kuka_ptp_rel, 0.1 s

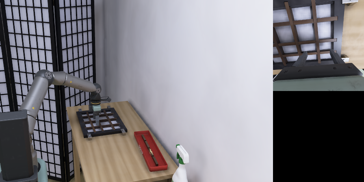R joints 20 56 -44 77 41 63 20, 479 -442 61, 0 0 -100, -100 0 0, 78. Torso joints 484. Camera -1236 -128 938, 88 -30 -36, -32 -95 3

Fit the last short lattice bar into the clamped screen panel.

PTP_REL {A1 -0.55, A2 -2.00, A3 -0.59, A4 0.90, A5 -0.98, A6 1.25, A7 0.15}
GRIP(110.0)
